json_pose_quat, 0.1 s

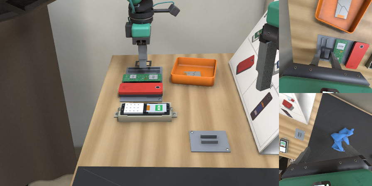R 561 -450 213, 0 0 -100, 0 -100 0, 110. L 619 102 41, 0 1 -100, -52 -85 -1, 35. Camera 213 -684 452, 38 77 -51, 88 -47 -5
{"right": {"position": [0.561, -0.450, 0.213], "rotation": [0.001, -1.000, 0.000, 0.001], "gripper": 0.110}, "left": {"position": [0.619, 0.102, 0.041], "rotation": [0.007, -0.962, 0.272, 0.000], "gripper": 0.035}}

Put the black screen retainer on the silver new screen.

{"left": {"position": [0.608, 0.072, 0.050], "rotation": [0.008, -0.962, 0.272, 0.000], "gripper": 0.000}}
